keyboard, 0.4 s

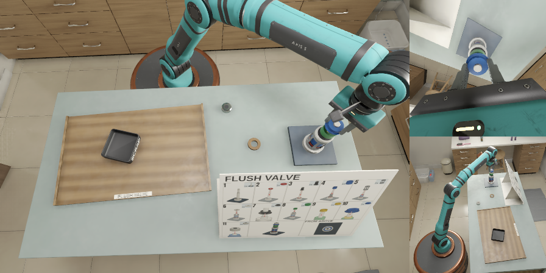R 366 619 277, 0 100 0, -65 0 76, 42. Base. Camera 1688, -3 93 37, 100 3 0

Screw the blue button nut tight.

> s1 e47 x10
